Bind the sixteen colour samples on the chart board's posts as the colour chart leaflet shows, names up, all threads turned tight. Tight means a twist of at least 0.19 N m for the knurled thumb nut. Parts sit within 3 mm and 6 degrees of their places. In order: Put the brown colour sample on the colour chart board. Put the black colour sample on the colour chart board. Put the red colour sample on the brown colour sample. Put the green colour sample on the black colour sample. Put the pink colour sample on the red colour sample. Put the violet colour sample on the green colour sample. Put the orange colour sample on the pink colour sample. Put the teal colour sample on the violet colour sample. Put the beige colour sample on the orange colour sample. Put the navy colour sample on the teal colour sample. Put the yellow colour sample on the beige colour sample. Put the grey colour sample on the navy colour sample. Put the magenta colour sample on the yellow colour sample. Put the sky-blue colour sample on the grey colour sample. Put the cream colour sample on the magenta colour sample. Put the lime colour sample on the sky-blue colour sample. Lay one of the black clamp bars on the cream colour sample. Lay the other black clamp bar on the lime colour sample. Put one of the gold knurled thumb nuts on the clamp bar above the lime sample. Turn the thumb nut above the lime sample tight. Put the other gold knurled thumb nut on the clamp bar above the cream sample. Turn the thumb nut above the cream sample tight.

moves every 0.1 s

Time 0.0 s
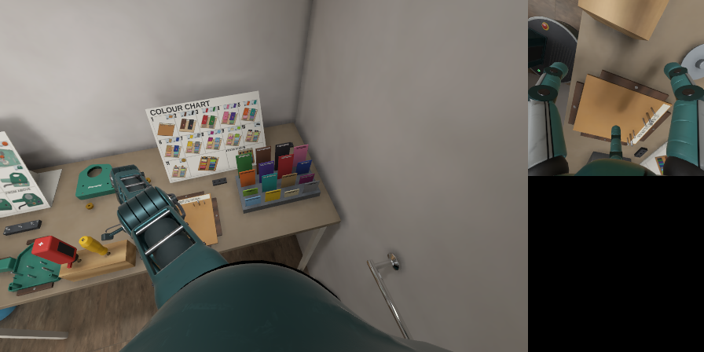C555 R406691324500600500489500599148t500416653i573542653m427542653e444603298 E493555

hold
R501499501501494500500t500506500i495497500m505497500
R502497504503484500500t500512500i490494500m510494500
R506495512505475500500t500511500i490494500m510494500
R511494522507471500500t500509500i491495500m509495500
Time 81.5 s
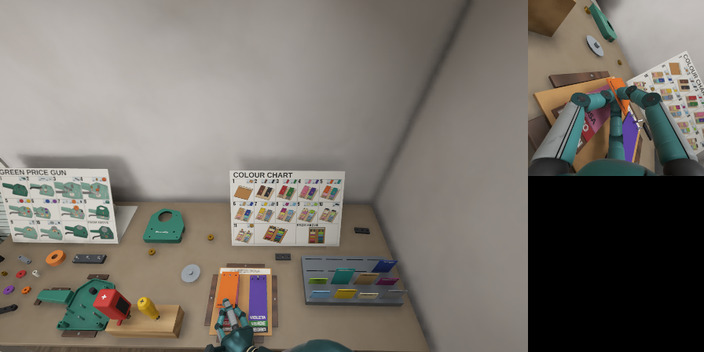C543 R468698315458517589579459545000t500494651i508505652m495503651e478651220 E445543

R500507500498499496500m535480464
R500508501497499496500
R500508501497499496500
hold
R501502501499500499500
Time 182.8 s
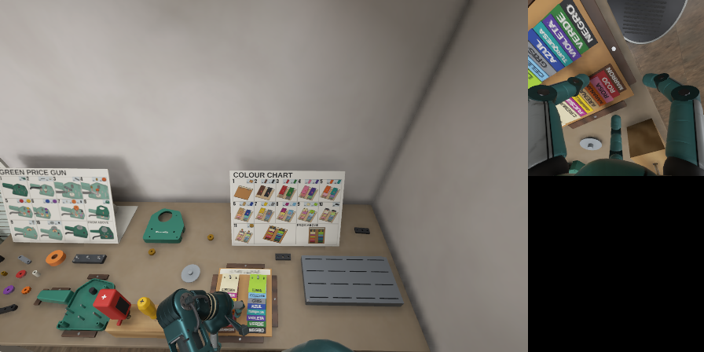C543 R465699303500600500413500452089t500447652i546526653m454527652e484653240 E445543

R500491500
R500497500
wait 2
R500500500t500499501i501501500m499500501
Rt500491503i508504502m493504502
Rt500481503i517510502m483510502
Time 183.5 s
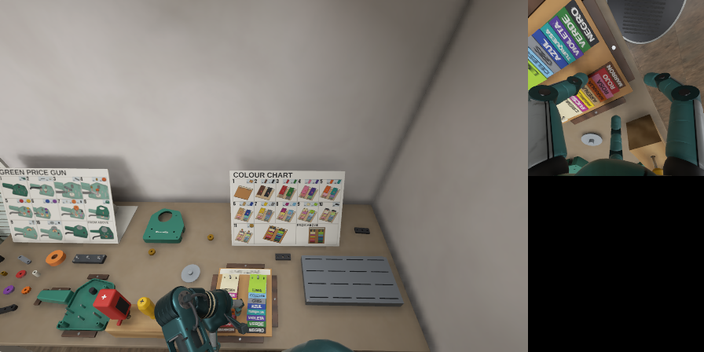C543 R465697303500600500413500452099t500442654i550529654m450529654e484653240 E445543

Rt500476501i523513500m477513500
Rt500479498i520511498m480512498
Rt500485497
hold
hold
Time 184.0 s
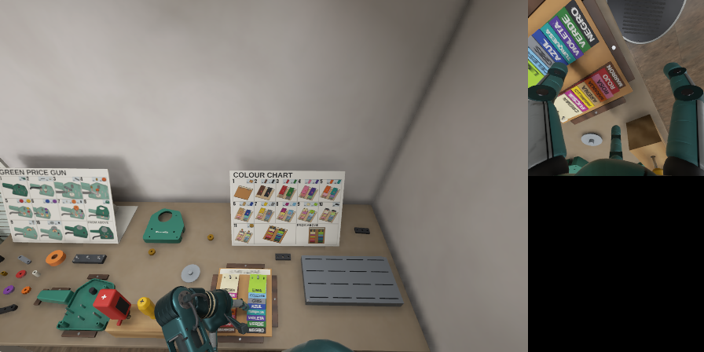C543 R465697303500600500413500452148t500415652i572542653m428542653e484653240 E445543

Rt500500499
Rt500503501i499500500m501500500
R504496507498502499500t500512501i495497500m506497500
R510492517496504498500t500513501i490494500m510494500
R515489525496505498500m510494500
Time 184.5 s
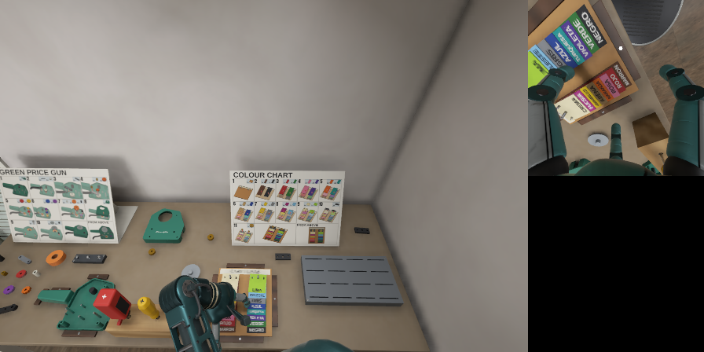C543 R468695308501600496411500455132t500427653i565538653m435538653e482653244 E445543

R517490528496504498500t500506499i491495499m509495499
R519491528497503498500t500504499i491495499m509495499
R520492528498502498500t500504500i491495500m510494500
R520494528t500506500i490494500m511494500
R520496528t500507500i489494500m511494500
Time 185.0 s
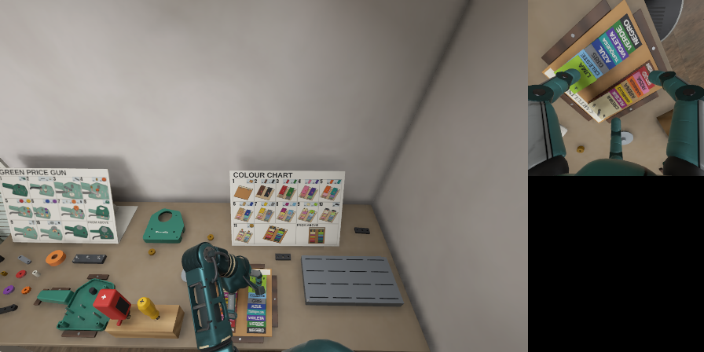C543 R478691323503600492409500459105t500435653i552530653m450529652e479650258 E445543

R521499527t500508500i490494500m510494500
R521500527501499500500t500508500i490494500m511494500
R522501527t500508500i490494497m511494495
R523502527502499499500t500508500i490494493m510494491
R523504526502498499500t500509500i490494489m510494486
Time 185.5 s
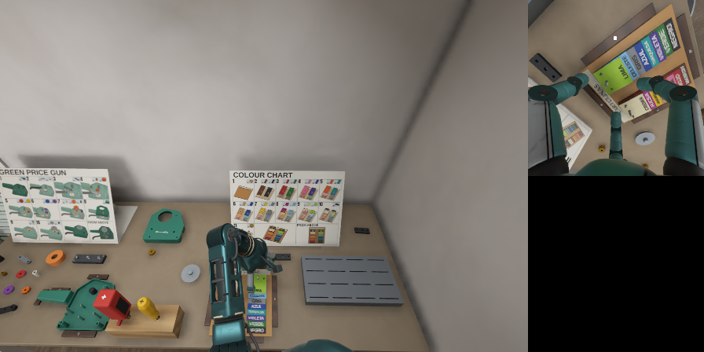C543 R490691337504600493410501457072t500447653i535520648m466519646e481646269 E445543

R523505525t500510499i490494487m504498493
R523505524502498500500t500512493i496498493m504498493
R523505525502498500500t500512489i497498494m503498496
R524506524502498500500t500511487i499499498
R524507524502498500500t500511493i495497496m505497497
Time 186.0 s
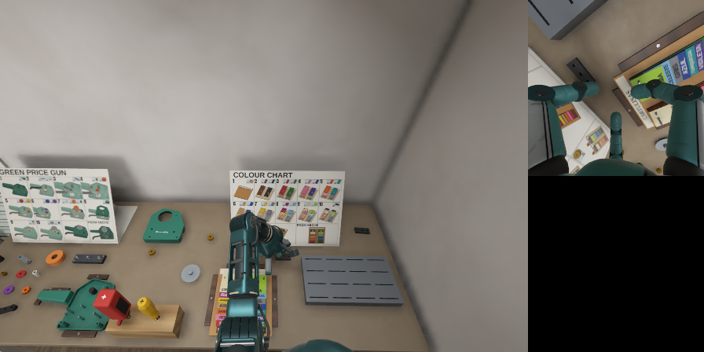C543 R503695351504600495411501454049t500465641i528516637m473516636e486642279 E445543

R524509523503498501500t500498502i500500499m501500500
R524510523503498501500t500499500
R523513521503498501500t500503497i497499499m502499499
R520516519503498501500t500511494i488493494m511493494
R513518513502499502500t500501498i500500501m499501500
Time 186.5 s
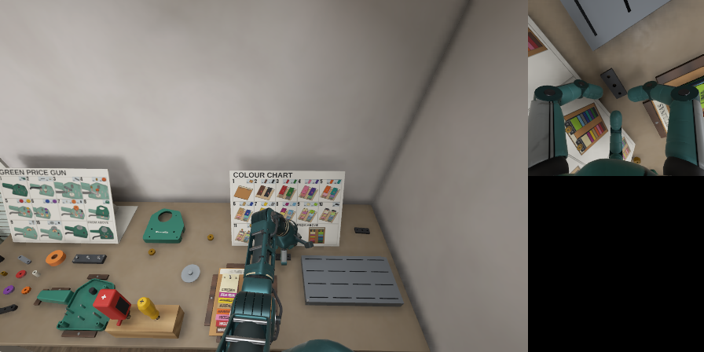C543 R515702362501600499413500451034t500472638i521512633m479512633e492635288 E445543

R506517507t500498498i504502502
R502511502501500501500t500496499
R500504500
hold
hold
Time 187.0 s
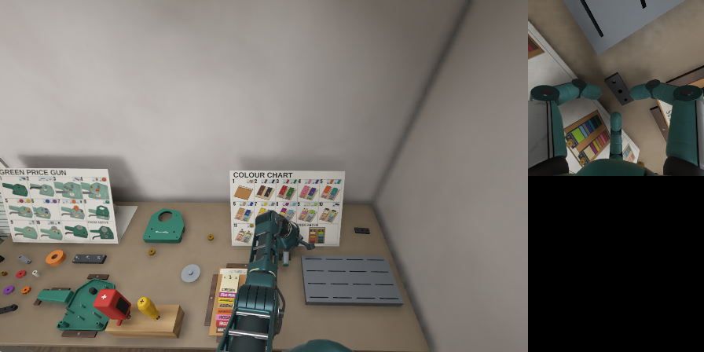C543 R516706363500600500413499451046t500469636i527516636m473516636e493633291 E445543

hold
R500506500t500503500i497498500m503498500
R499511500t500504500i496498500m504498500
R498512500i496498500
R498510500501499499500t500505500i496498500m504498500
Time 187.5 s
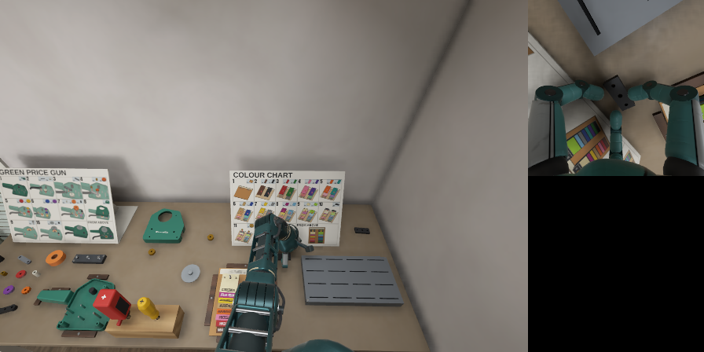C543 R515710363500600500413500450038t500472636i523514636m476514636e493632292 E445543

R499508499t500504500i496498500m504498500
R500506499t500504500i496498500m504498500
Rt500503500i499499500m504498500
Rt500503500i501500500m504498500
Rt500498500m504497500
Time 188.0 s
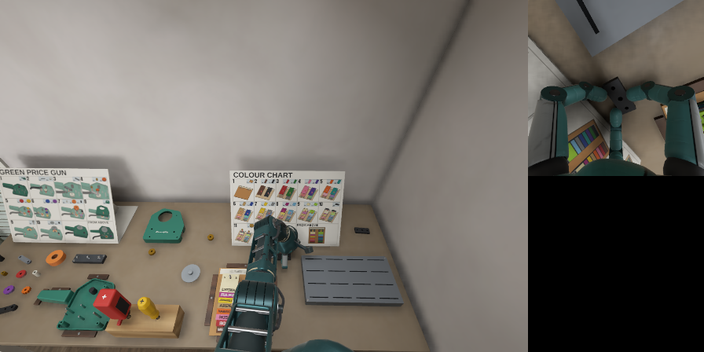C543 R515711363501600501413501450031t500477637i522513636m480511637e493632293 E445543

Rt500499500i499500500m501500500
Rt500501499i496498499m502499498
Rt500504497i493496497m504497496
Rt500504498
hold
Rm504498498
hold
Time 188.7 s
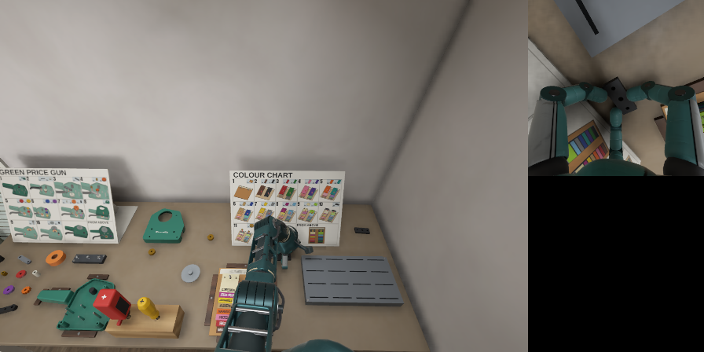C543 R515711363501600500413501450029t500477636i522513636m482510635e493632292 E445543

R500497500
R499492500
R499485500500501500500
R496481499500503499500
R483481494500503499500
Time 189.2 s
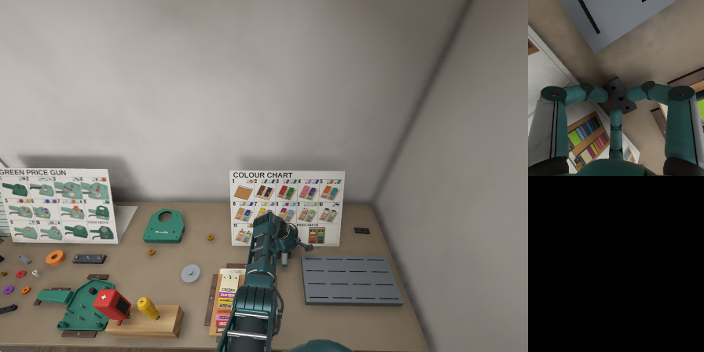C543 R514706363501600500413501452029t500478636i522513636m482510636e492634290 E445543

R468483488499503499500
R456485483498502499500
R449488480497501500500
R447490477497500501500
R448490477497499501500
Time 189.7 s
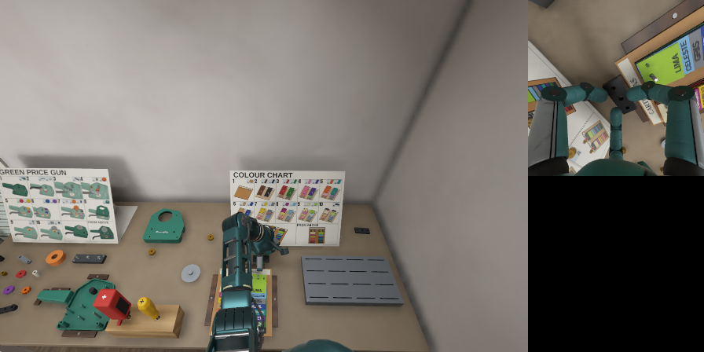C543 R492698354502600498411501454029t500478636i522513636m482510636e482640281 E445543

R450491476498499501500
R455494477499499501500
R464500480500499502500
R474505485501499502500
R485508491502499501500
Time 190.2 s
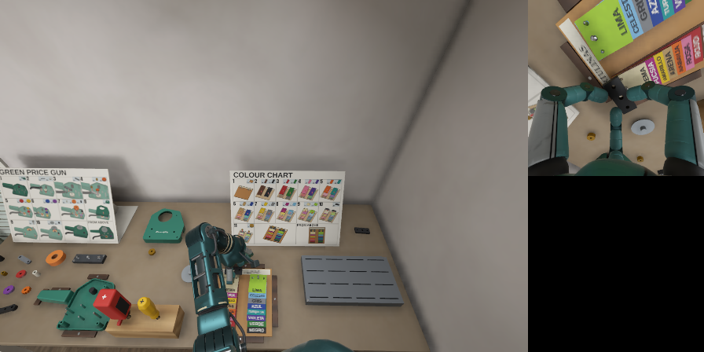C543 R471697343500600498412499452029t500478635i522513637m482510635e475644273 E445543

R493510496502499500500
R497507499501500501500
hold
hold
hold
hold
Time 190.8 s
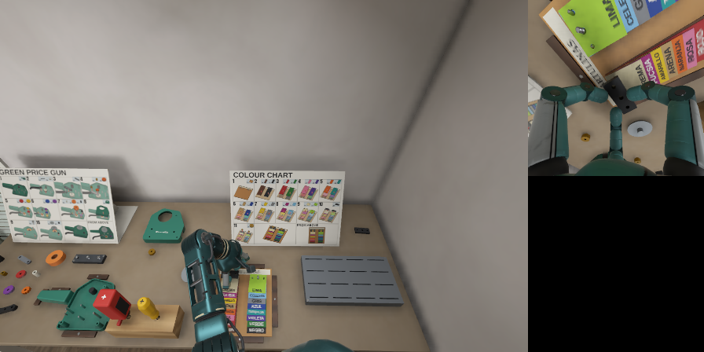C543 R468700342499600500412499452029t500478635i522513637m482510635e475645271 E445543

R500500500499500499500
R500500501497501498500
R499500501496501497500
R499501501495501497500
R499501500495501497500
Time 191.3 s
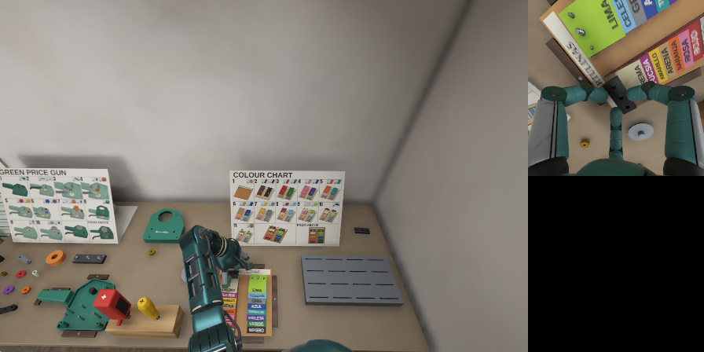C543 R468700342504600493411500454029t500478635i522513637m482510635e473643275 E445543

R499501500496501498500
R500502500
R500503500
R500505500
R500505500
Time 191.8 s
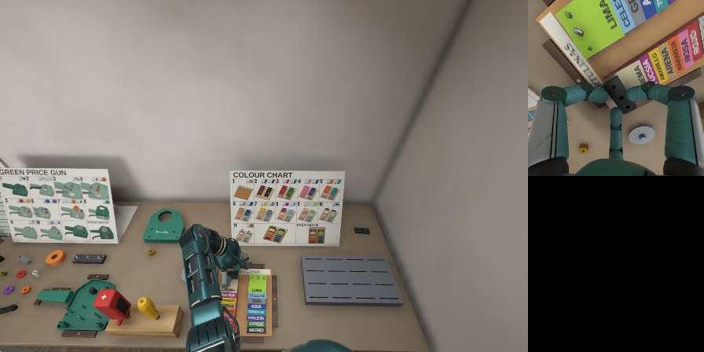C543 R468702342505599490411500454029t500478635i522513637m482510635e472641277 E445543

R500505500
R500506500
R500507499500501499500
R500506500
R500505500500501500500
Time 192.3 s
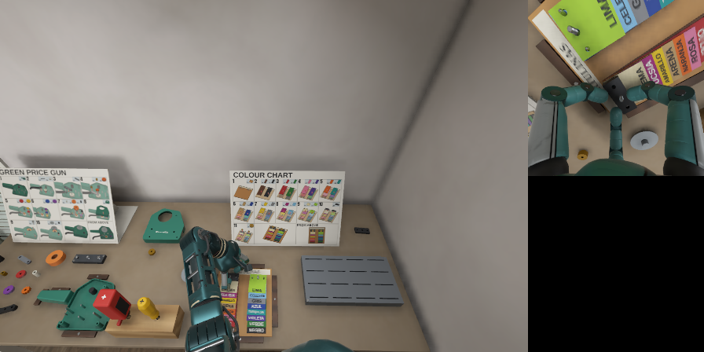C543 R468705342505599490411501455028t500479635i522513637m482510635e472641277 E445543

R500504500
hold
R500501500
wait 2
Rt500500499i495497497m502499498
Rt500496501i499499499m498501500
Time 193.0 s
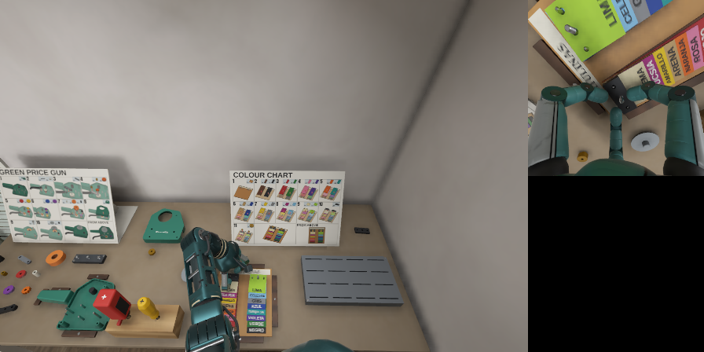C543 R468706342505599490411500455028t500479635i522513637m482510635e472641278 E445543

Rt500492501i503502500m492504501
Rt500491501i505503500m491505501
Rt500493501i506503501m492505501
Ri503502500
Rt500499500m498501500
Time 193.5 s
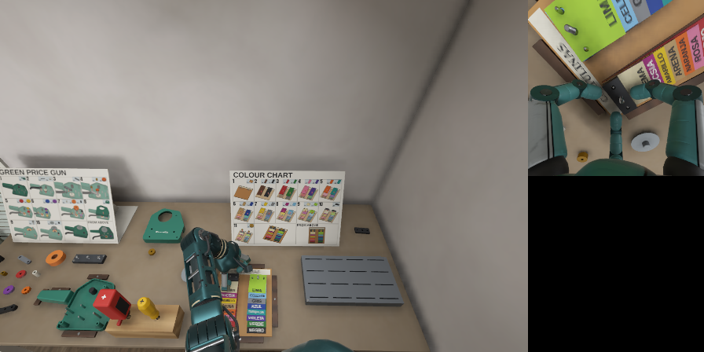C543 R468706342505599490411500455046t500468637i527516637m473516636e472641278 E445543

R500499500
R500493500
R500483500
R500478501503508503500
R499479502507521509500
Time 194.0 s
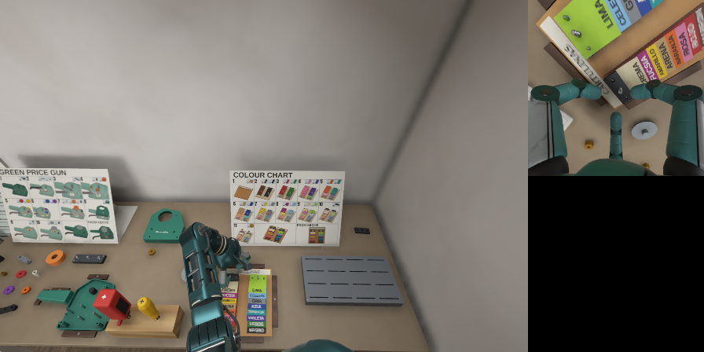C543 R468699342501600494407499463046t500469636i527516636m473516636e472641277 E445543

R497482506511532515500
R494484512513538519500
R490486516515541521500
R487488518515542521500
R486490517513542521500
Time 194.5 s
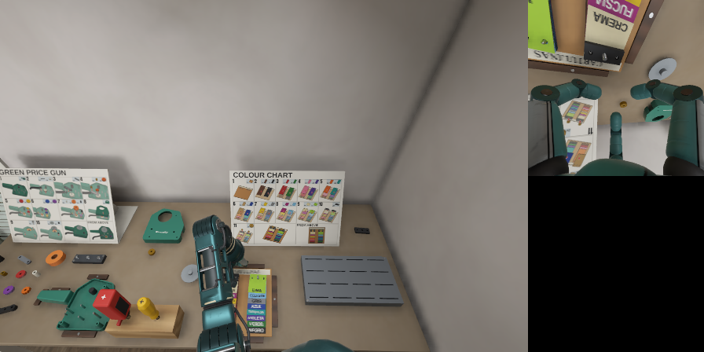C543 R462691350473592530411465529046t500469636i527516636m473516636e477643275 E445543

R485492515512543521500
R485493512510544521500
R485493508507545521500
R485492504503545521500
R486492499500545520500
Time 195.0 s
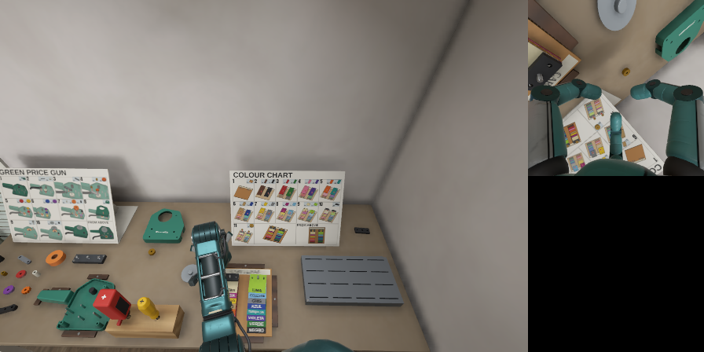C543 R454686356482576562476435572046t500469636i527516636m473516636e478645271 E445543

R487491495497545519500
R488489492494545519500
R489486489491545519500
R490484487489545518500
R490481485486544517500
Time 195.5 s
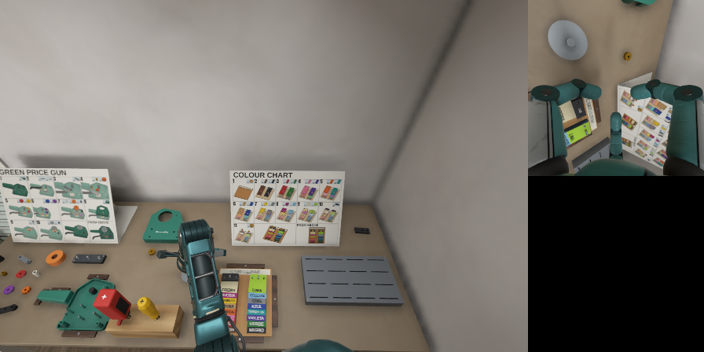C543 R448679350507583555558452565046t500469636i527516636m473516636e475645270 E445543

R490477483484544517500
R492474481483544517500
R493473480481544517500
R494472480480541516500
R495472481480538514500
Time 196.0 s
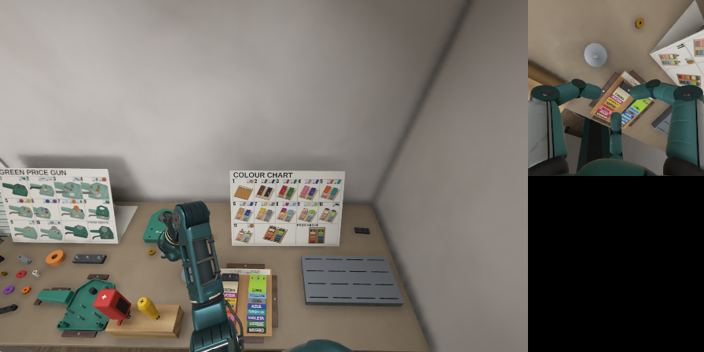C543 R444665339508598516599490509046t500469636i527516636m473516636e474642277 E445543

R496477484484530511500
R497484489488521508500
R498491493493512505500
R500497497497505502500
R500500499
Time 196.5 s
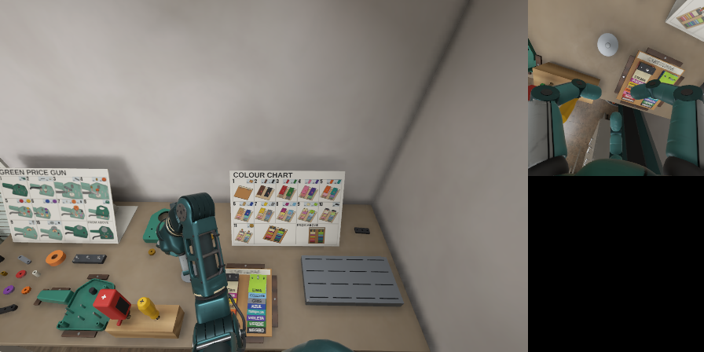C543 R443659334500600500598500482046t500469636i527516636m473516636e475640279 E445543

hold
hold
B500500498
B500500490
B500500479
R501500500500501500500 B500500467
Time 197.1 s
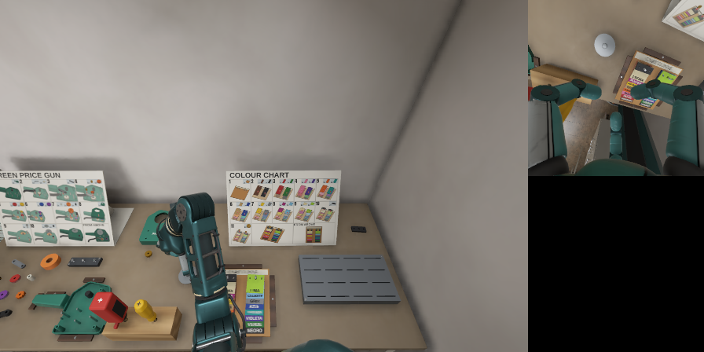C543 R443659334500600500598500482046t500469636i527516636m473516636e475640279 E445543

B500500458
R501500501 B500500448
R501500501 B500500440
B500500433
R501500500 B500500428
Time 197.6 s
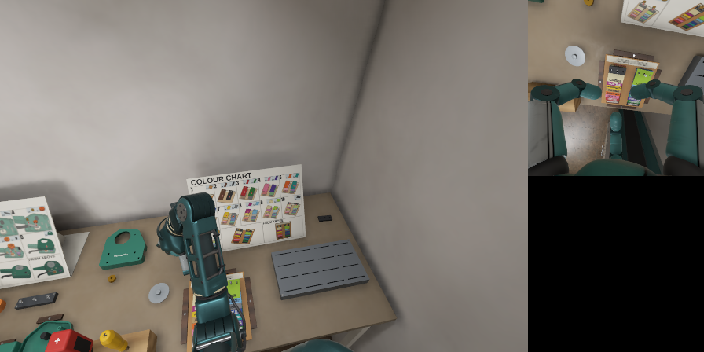C543 R443659334500600500598500481046t500469636i527516636m473516636e475640279 E445543

B500500424
B500500421
B500500420
B500500420
B500500422
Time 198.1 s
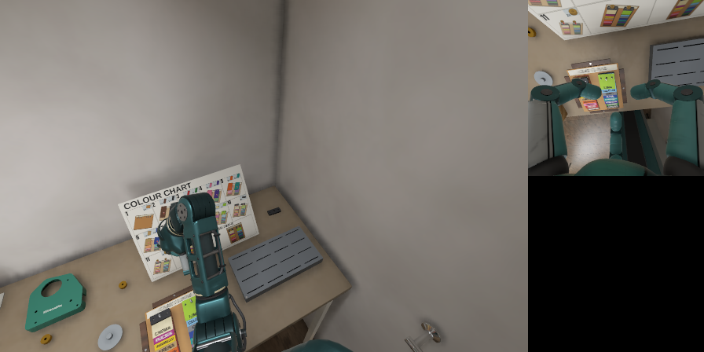C543 R443659334500600500598500481046t500469636i527516636m473516636e475640279 E445543

B500500426
B500500430
B500500438
B500500445
B500500454
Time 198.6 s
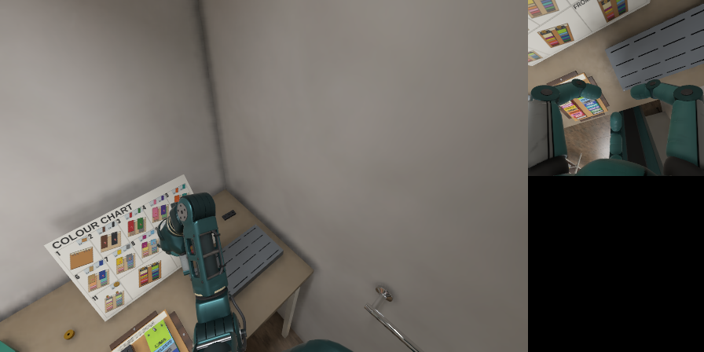C543 R443659334500600500598500481046t500469636i527516636m473516636e475640279 E445543

B500500464
R499500499 B500500475
B500500485
R498499499 B502500492
B508500487
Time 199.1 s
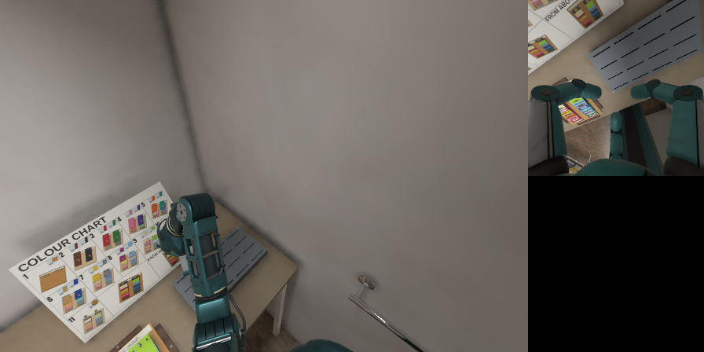C543 R443659334500600500598500481046t500469636i527516636m473516636e474640279 E445543

B518500471
R499501502 B528499453
R499502504 B535498440
B539498434
B540498434
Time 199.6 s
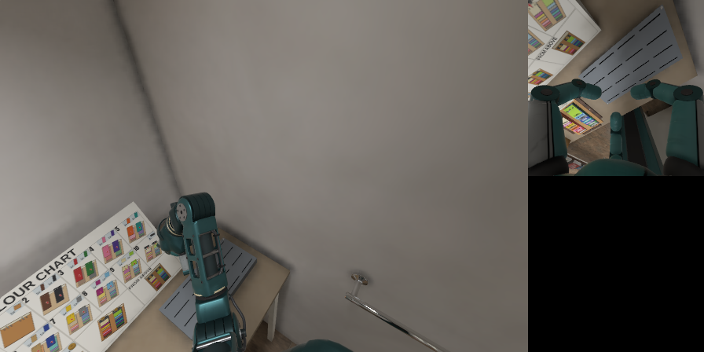C543 R443659334500600500598500481046t500469636i527516636m473516636e475640279 E445543

R501500500 B537498438
B531498447
B523499461
B513499480
R501499498
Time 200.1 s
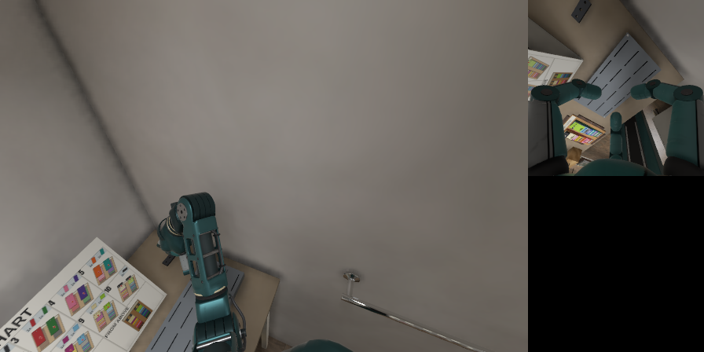C543 R443660334500600500598500481046t500469636i527516636m473516636e476640278 E445543

R500499497
hold
hold
hold
hold
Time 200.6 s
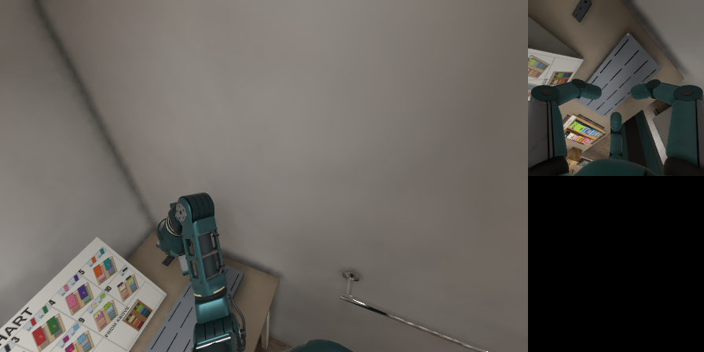C543 R443659334500600500598500481046t500469636i527516636m473516636e474640279 E445543

R500502500 B500500500
R500507499e500507500
R501515499e500516501
R500522500e500522500
R499526501e501523498
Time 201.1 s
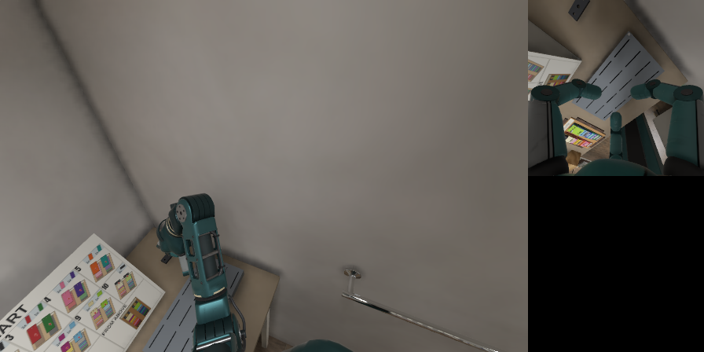C543 R443660334500600500598500481046t500469636i527516636m473516636e475641279 E445543

R499526501e501522498
R500522500e500521499
R501520499e500520500
R501519499e500520500
R500520500e500520500
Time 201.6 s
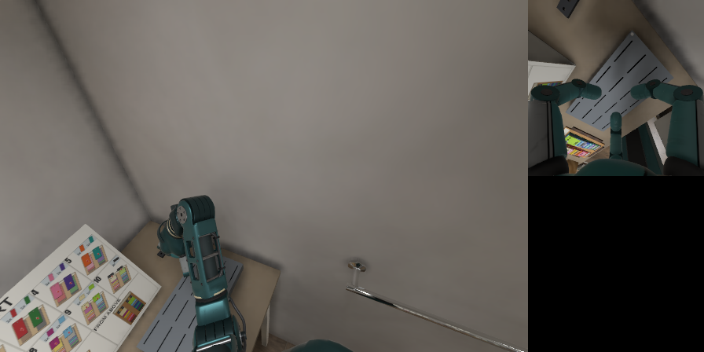C543 R443661334500600500598500481046t500469636i527516636m473516636e475641278 E445543

R500519500e500520501
R500516500e499519503
R500508500e499513503
hold
hold
